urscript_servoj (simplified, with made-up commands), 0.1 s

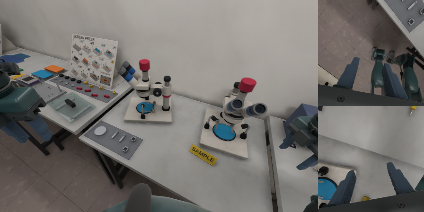R joints 121 107 -120 124 -98 95 -68, 280 -454 910, 0 -1 -100, -100 5 0, 59. L joints 131 66 -114 126 112 -92 56, 340 261 1042, 0 -1 -100, -2 -100 1, 44. Torso joints 367. Base. Camera 113 -10 1303, 75 -9 -65, -12 -99 0
right: servoj([2.1187, 1.8672, -2.0995, 2.1654, -1.7072, 1.6636, -1.1920])
right: rq_move(119)
left: servoj([2.2906, 1.1511, -1.9849, 2.2059, 1.9461, -1.6048, 0.9816])
left: rq_move(154)
set_torso([0.367])
set_base([0.000, 0.000, 0.0000])

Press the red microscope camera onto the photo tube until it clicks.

right: servoj([2.0838, 1.9083, -2.1140, 2.1666, -1.7374, 1.6225, -1.2261])
set_base([0.000, 0.000, -0.0001])
